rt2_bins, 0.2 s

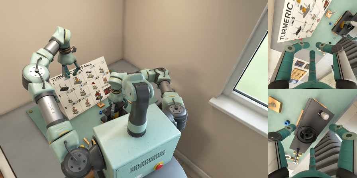R 424 -111 123, 0 0 -100, -96 -27 -1, 103, tips 0 -59 147, 51 30 147, -51 30 146. L 602 97 342, 0 0 -100, -25 -97 0, 21, tips 0 20 146, 16 -9 145, -16 -9 145. Base. Camera -275 223 986, 62 -41 -67, -50 -86 6

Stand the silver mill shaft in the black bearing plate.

0 130 112 138 128 128 128 71 128 128 128 128 128 128 128 128 128 126 114 118 128 128 128 209 128 129 129 130 126 130 126 127 130 128 128 128
